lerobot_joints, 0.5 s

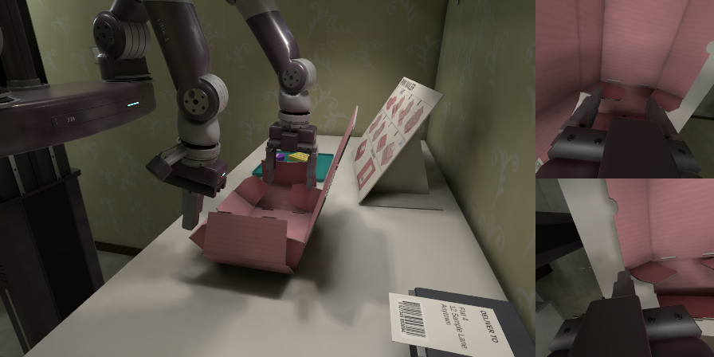R joints -16 36 35 94 7 28 -81, 359 -92 79, -22 0 -98, 98 0 -22, 0. L joints -8 45 30 71 0 37 -82, 492 125 87, -7 1 -100, -100 0 7, 80. Torso joints 816. Base. Camera 647 -552 365, -27 89 -37, 96 28 -3
{"right_j1.pos": -15.5, "right_j2.pos": 36.1, "right_j3.pos": 34.6, "right_j4.pos": 93.7, "right_j5.pos": 7.2, "right_j6.pos": 28.1, "right_j7.pos": -81.0, "right_grip.pos": 0, "left_j1.pos": -8.3, "left_j2.pos": 45.4, "left_j3.pos": 30.2, "left_j4.pos": 71.1, "left_j5.pos": 0.3, "left_j6.pos": 37.3, "left_j7.pos": -81.7, "left_grip.pos": 85, "t1.pos": 816.4, "forward.pos": 0.0, "left.pos": 0.0, "turn_left.pos": 0.0}

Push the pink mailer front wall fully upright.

{"right_j1.pos": -13.6, "right_j2.pos": 42.9, "right_j3.pos": 29.3, "right_j4.pos": 84.0, "right_j5.pos": 5.0, "right_j6.pos": 36.4, "right_j7.pos": -80.7, "right_grip.pos": 0, "left_j1.pos": -8.1, "left_j2.pos": 47.5, "left_j3.pos": 29.6, "left_j4.pos": 69.6, "left_j5.pos": 0.9, "left_j6.pos": 39.0, "left_j7.pos": -82.5, "left_grip.pos": 85, "t1.pos": 815.6, "forward.pos": -0.1, "left.pos": -0.1, "turn_left.pos": 0.0}
